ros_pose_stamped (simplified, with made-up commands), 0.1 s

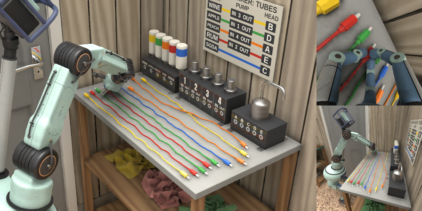R 472 350 17, 4 74 -67, 89 28 37, 8, tips 0 -13 145, 8 4 144, -10 10 146. Base. Camera -453 -1343 975, 51 71 -48, 82 -58 1
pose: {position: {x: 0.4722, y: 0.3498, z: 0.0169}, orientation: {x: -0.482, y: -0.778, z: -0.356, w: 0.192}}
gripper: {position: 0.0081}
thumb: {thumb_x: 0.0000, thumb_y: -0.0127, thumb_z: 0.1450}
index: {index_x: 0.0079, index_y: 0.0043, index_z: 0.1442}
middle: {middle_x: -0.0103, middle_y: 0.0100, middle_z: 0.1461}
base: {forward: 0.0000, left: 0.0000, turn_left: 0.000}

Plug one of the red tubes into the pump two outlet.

pose: {position: {x: 0.4729, y: 0.3504, z: 0.0158}, orientation: {x: -0.482, y: -0.778, z: -0.353, w: 0.192}}
gripper: {position: 0.0000}
thumb: {thumb_x: 0.0000, thumb_y: -0.0066, thumb_z: 0.1425}
index: {index_x: 0.0009, index_y: 0.0002, index_z: 0.1407}
middle: {middle_x: -0.0011, middle_y: 0.0008, middle_z: 0.1406}
base: {forward: -0.0001, left: -0.0002, turn_left: 0.000}
